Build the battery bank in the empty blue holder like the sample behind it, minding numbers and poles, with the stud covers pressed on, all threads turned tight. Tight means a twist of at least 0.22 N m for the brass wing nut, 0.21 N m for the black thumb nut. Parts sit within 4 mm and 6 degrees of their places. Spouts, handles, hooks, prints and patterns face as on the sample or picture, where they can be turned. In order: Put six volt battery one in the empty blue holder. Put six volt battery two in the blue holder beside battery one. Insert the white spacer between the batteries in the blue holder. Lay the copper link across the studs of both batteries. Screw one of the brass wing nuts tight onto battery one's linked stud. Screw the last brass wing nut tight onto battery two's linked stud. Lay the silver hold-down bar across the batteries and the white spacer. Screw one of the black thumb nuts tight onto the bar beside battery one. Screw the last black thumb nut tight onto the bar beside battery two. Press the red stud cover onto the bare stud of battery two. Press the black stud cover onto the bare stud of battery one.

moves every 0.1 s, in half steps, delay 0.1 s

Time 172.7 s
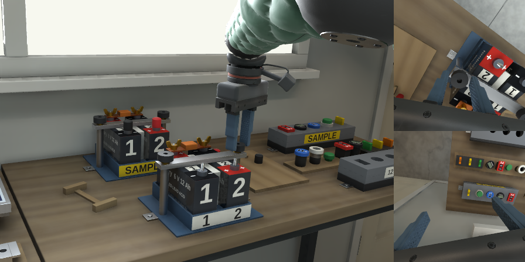C517 R632516577500600500437500422110e754481602 L525569463500600500444500417037e535490338

L501496499500388500500e497494514
L501496499500392500500e497492514
L501496499501394501500
L501498499501432501500
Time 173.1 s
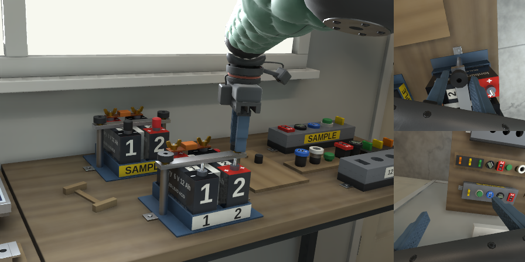C517 R632515577500600500437500422110e754481602 L525569463500600500522500402037e535488339

L501498499500472500500
hold
hold
L503498500500502500463
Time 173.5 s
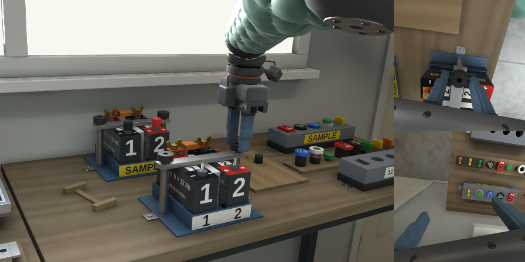C517 R632516577500600500437500422110e754481602 L525569463500600500542500409037e535488339

hold
hold
hold
hold
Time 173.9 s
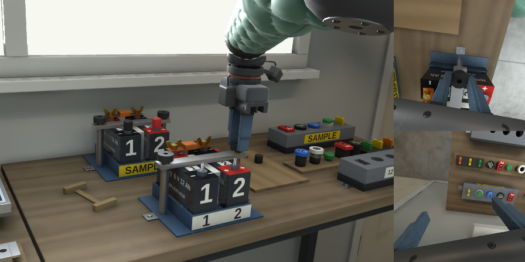C517 R632516577500600500437500422110e754481602 L525569463500600500542500409027e535488339

hold
L501496499500504500500
L501496499500540500500e497500511
L501496499500584500500
L501496499500606500500e494510511
L501496499500610500500
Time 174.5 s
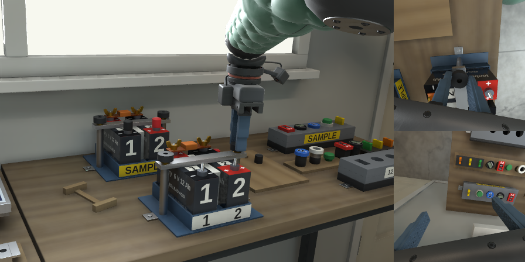C517 R632516577500600500437500422110e754481602 L525569463500600500512500401027e535489339

L501496499500612500500e494508511
L501496499500610500500
L501496499500610500500e494510511
L501496499500610500500e496504510
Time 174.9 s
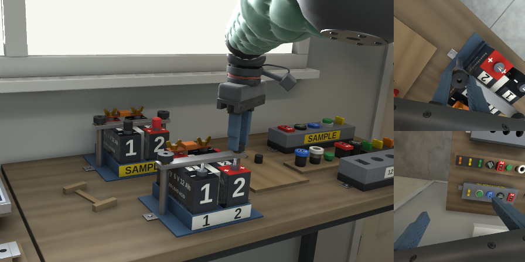C517 R632516577500600500437500422110e754481602 L525569463500600500436500424027e535490338

L501496499500612500500
L501496499500610500500e494510511
L501496499500610500500
L501496499500610500500e494510511
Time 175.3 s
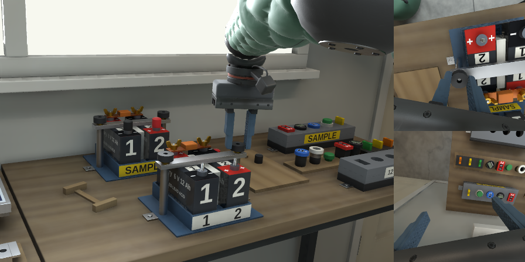C517 R632516577500600500437500422110e754481602 L525569463500600500400500496027e535492338

L501496499500610500500
L501496499500612500500e496506510
L501496499500612500500
L501496499500612500500e496506510
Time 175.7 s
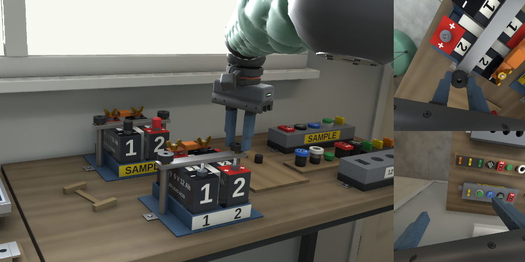C517 R632516577500600500437500422110e754481602 L525569463500600500428500570027e534494338

L501496499500610500500
L501496499500612500500e496504510
L501496499500612500500
L501496499500610500500e494510511
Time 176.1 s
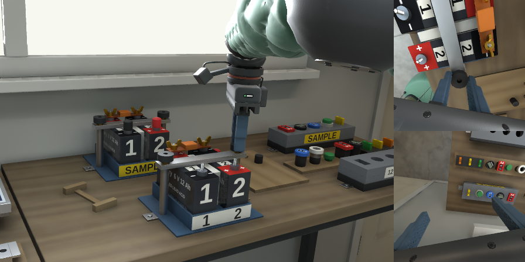C517 R632516577500600500437500422110e754481602 L525569463500600500502500600027e534495338

L501496499500592500500
L501496499500570500500e496502513
L503496497500540500500
hold
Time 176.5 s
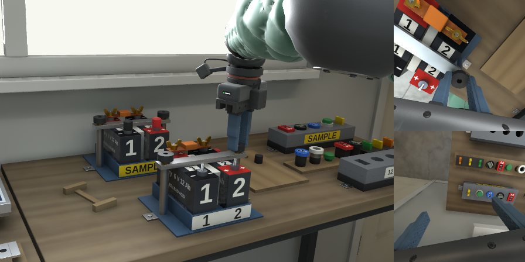C517 R632516577500600500437500422110e754481602 L525569463500600500564500577027e534496338

hold
L503496497500504500510
hold
hold
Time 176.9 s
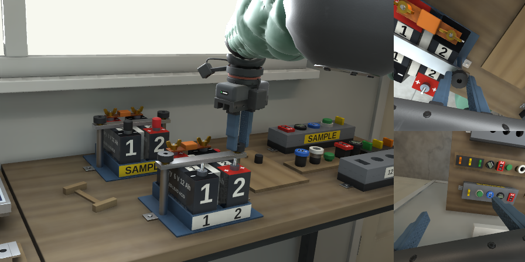C517 R632516577500600500437500422110e754481602 L525569463500600500568500573027e534496337

hold
L501496499
L501482501500498500500
L500468508500496500500
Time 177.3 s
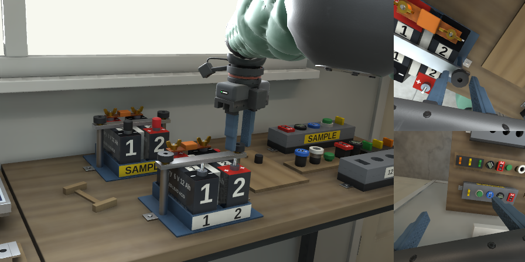C517 R632515577500600500437500422110e754481602 L525569463500600500569500572037e534496337

L497468540500482500500
L494480574500464500500
L491502602500452500500e477482616
L491522610500448500500e480488624
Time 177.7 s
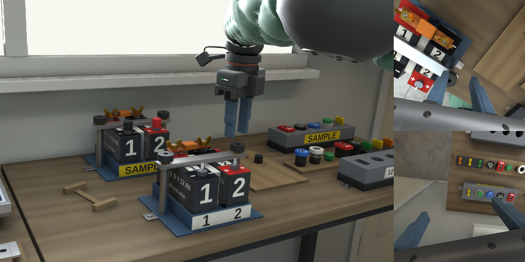C517 R632515577500600500437500422110e754481602 L524564471500600500558500581037e532493346

L489530614500444500500
L489532612501444501500
L491530610501446501500e492512629
L489532612501446501500e498514632
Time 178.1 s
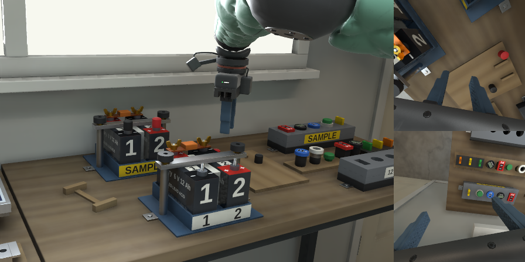C517 R632516577500600500437500422110e754481602 L522570495501600500522500598037e529492370

L488536605501448501500e502522624
L491542593501454501500e506526615
L494542559501470501500
L497536525501486501500
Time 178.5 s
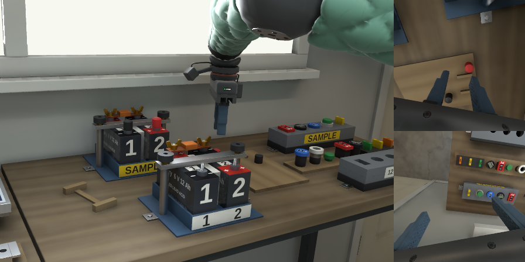C517 R632516577500600500437500422110e754481602 L519579518500600500484500599037e529494394

L497524500
hold
hold
L501496499500500500500
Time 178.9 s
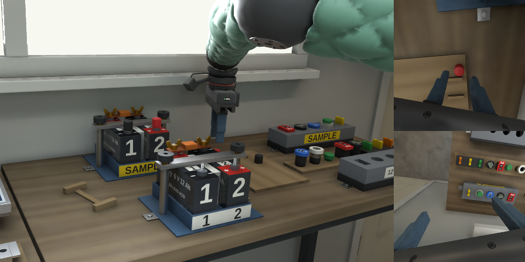C517 R632515577500600500437500422110e754481602 L519584522500600500478500598037e529497398

L501498499500500500495
L501508499
L500520497
L500530497
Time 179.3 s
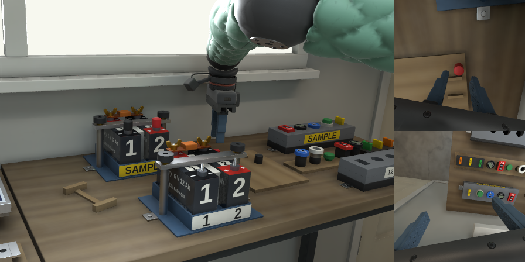C517 R632516577500600500437500422110e754481602 L519585522500600500478500598033e529498399

L500534497
L500530497
L501518499e501514518
L503508497
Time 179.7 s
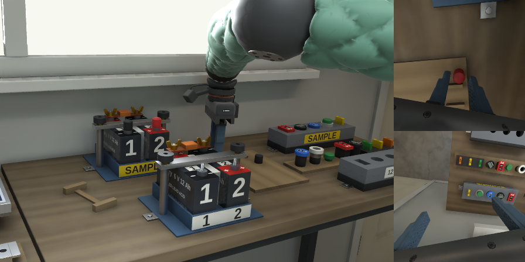C517 R632516577500600500437500422110e754481602 L519592522500600500478500598032e529502400

hold
L500498497
L499496499500500500468
hold
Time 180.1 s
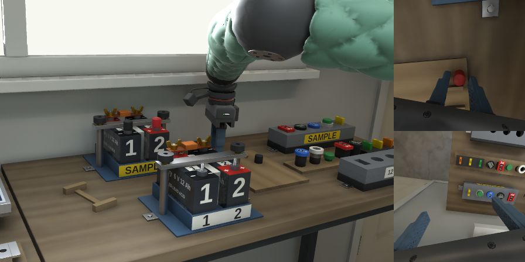C517 R632516577500600500437500422110e754481602 L519594522500600500478500598032e529502400

hold
hold
hold
hold
hold
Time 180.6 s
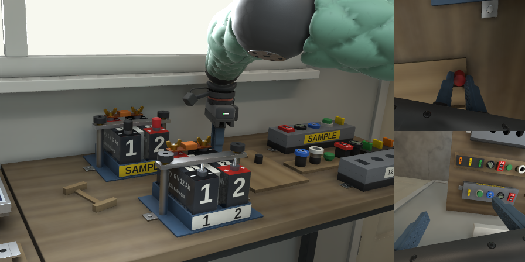C517 R632516577500600500437500422110e754481602 L519594522500600500478500598020e529502400

hold
L500498497
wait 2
L500480494
L500460492
L502430482e501478490
L503412463500498500500e502464470
L505414434500496500500e499466442
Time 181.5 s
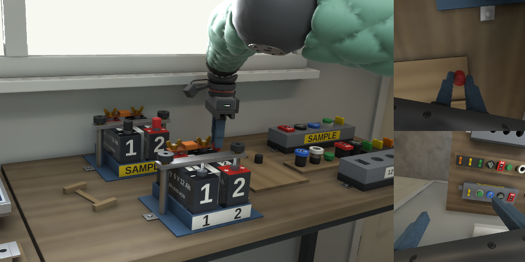C517 R632516577500600500437500422110e754481602 L519586520500600500478500598020e529498397

L503428407500494500500e498474421
L503452393499494499500e499484408
L505464385499494499500e502492402
L506470381499494499500e505498397
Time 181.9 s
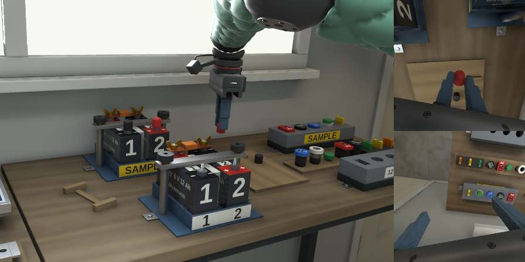C517 R632515577500600500437500422110e754481602 L520571503499600500475500597020e529490378

L506470381499494499500e509502395
L506472381499494499500e513504397
L506470381500494500500e519506397
L506470384500494500500e523510398
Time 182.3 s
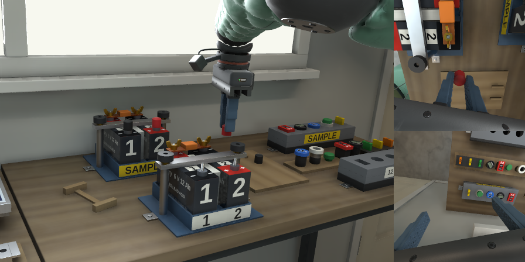C517 R632516577500600500437500422110e754481602 L521565478500600500470500595020e531489353

L505472383499494499500e526518398
L505478388499494499500e529520404
L506488401499494499500e527522420
L506508432e517520452
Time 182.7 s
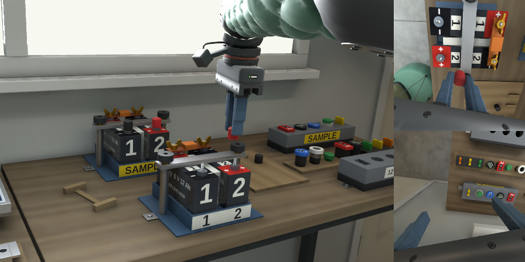C517 R632515577500600500437500422110e754481602 L522559454500600501466499594020e538492328

L503524472
L501520493
L501506501
hold
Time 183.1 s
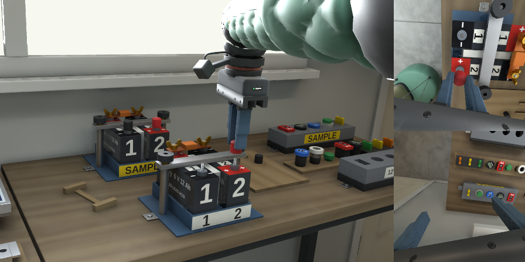C517 R631515577500600500437500422110e754481602 L523563445501600500465500594020e541495320

hold
hold
hold
hold
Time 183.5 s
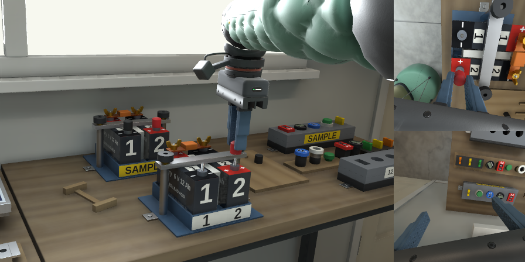C517 R632515577500600500437500422110e754481602 L523563445500600500465500594020e541496320

L503496503
L504496501
hold
hold
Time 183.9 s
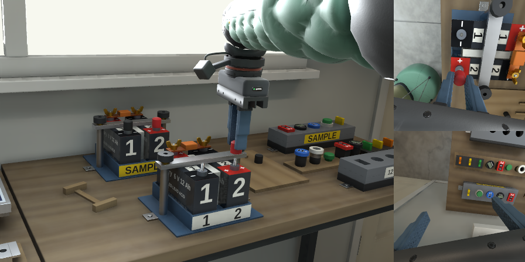C517 R632516577500600500437500422110e754481602 L523563445500600500465500594020e541495320

hold
L503498500
L501502501
L501506501
L501508499
L501508499
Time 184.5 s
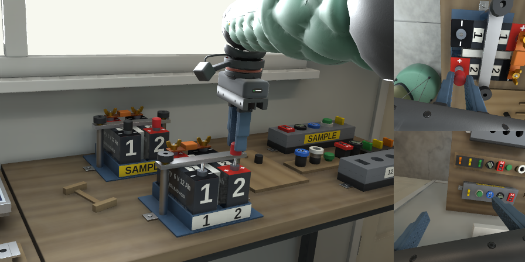C517 R632515577500600500437500422110e754481602 L523564445500600500465500594020e541496320

L503506500
L503506500
L503508500
L501510499
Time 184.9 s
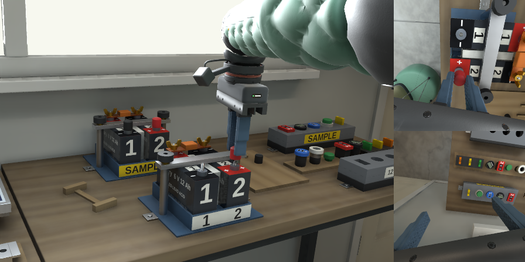C517 R632515577500600500437500422110e754481602 L523566445500600500465500594020e541496321

L501508499
L501506499
L503504500
hold
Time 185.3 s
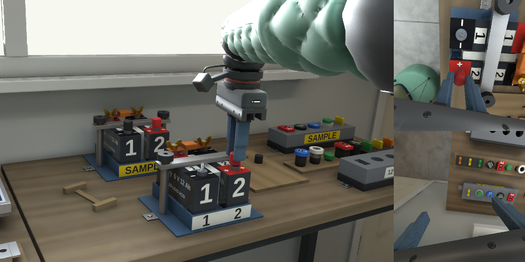C517 R632515577500600500437500422110e754481602 L523568445501600500465500594020e541497321

hold
L501498499501498501510
L501498499500498500507
L503498500500500500500
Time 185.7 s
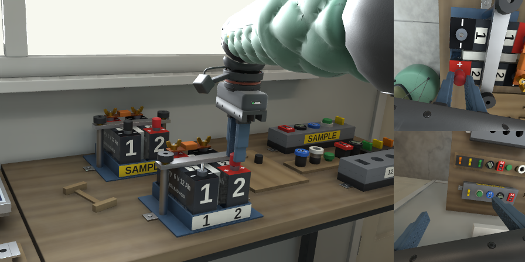C517 R632515577500600500437500422110e754481602 L523569445500600500464500593020e541498320

L503498500
hold
L501488499
L503482500
